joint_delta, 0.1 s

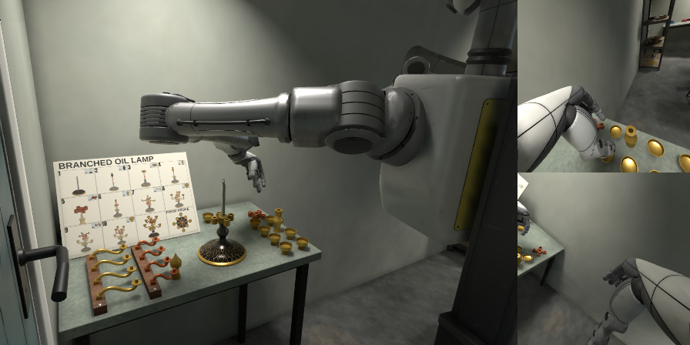R joints 76 71 -49 110 -103 80 -140, 585 -206 401, 0 -7 -100, 96 28 -2, 104, tips 9 -10 133, 25 112 135, 7 113 135, -11 113 131. L joints 58 70 -70 110 89 -35 24, 626 218 175, -22 -33 -92, -85 52 1, 27, tips 14 -21 134, 17 -80 135, 7 -47 80, -11 -44 71. Torso joints 725. Base. Camera -397 569 543, 91 -30 -28, -30 -95 5

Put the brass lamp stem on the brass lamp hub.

R498500500501499499501500r500500500 L468447465489372546574501i500500500m500500500r500500500 T502 B500500500
